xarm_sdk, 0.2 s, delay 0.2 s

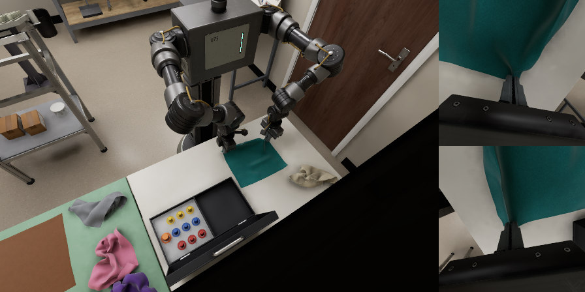R 410 -142 878, 0 0 -100, 100 -8 0, 2. L 451 95 874, 1 0 -100, -100 -8 -1, 3. Base. Camera 896 -499 1835, -46 30 -84, 49 87 5
right.set_servo_cartesian([410.2, -142.0, 878.2, 180.0, 0.0, 85.2])
right.set_gripper_position(19)
left.set_servo_cartesian([450.6, 94.7, 874.5, -179.6, -0.2, -85.5])
left.set_gripper_position(22)
base.move(0.0, 0.0, 0.0)

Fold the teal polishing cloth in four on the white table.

right.set_servo_cartesian([408.0, -149.9, 893.4, 180.0, 0.0, 88.8])
right.set_gripper_position(0)
left.set_servo_cartesian([406.9, 98.0, 890.9, -179.9, -0.1, -88.8])
left.set_gripper_position(0)
